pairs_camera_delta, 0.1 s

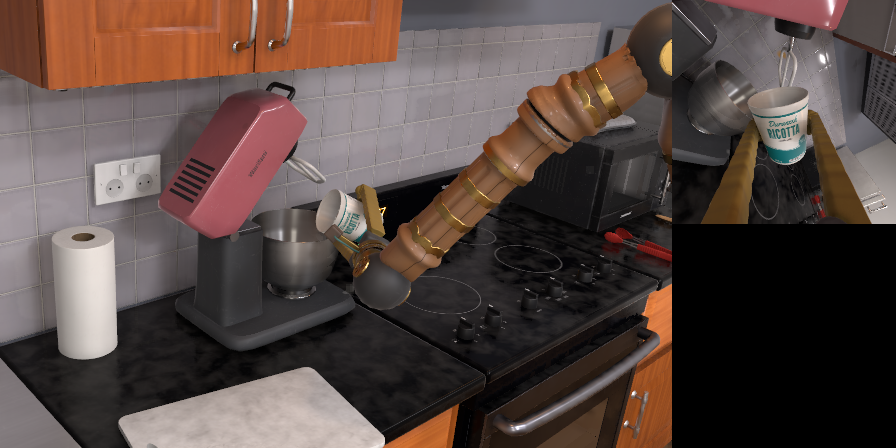R 35 -15 1554, -13 -34 93, 47 -85 -24, 86. Camera 806, 8 -93 -36

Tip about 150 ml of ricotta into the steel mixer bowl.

position x=-4 y=-5 z=+2 rotation rx=+1.9 ry=+1.5 rz=-3.9 grip=-10
